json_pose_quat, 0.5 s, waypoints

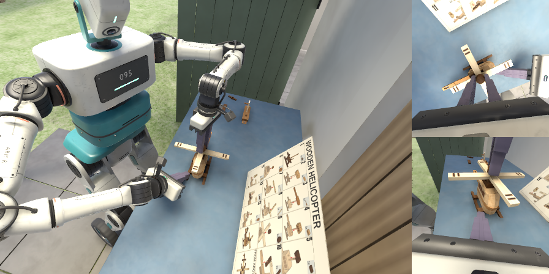R 397 13 24, 1 82 -57, 100 -1 0, 0. L 410 88 133, 0 0 -100, 5 -100 0, 26. Base. Camera 691 -408 733, -35 63 -69, 82 57 11
{"right": {"position": [0.397, 0.013, 0.024], "rotation": [0.324, -0.628, -0.626, -0.329], "gripper": 0.000}, "left": {"position": [0.410, 0.088, 0.133], "rotation": [0.000, 1.000, 0.026, -0.001], "gripper": 0.026}, "base": [0.000, 0.000, 0.000]}

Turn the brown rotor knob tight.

{"right": {"position": [0.396, 0.011, 0.016], "rotation": [0.321, -0.632, -0.628, -0.321]}, "left": {"rotation": [0.000, 0.940, -0.341, 0.000], "gripper": 0.000}}
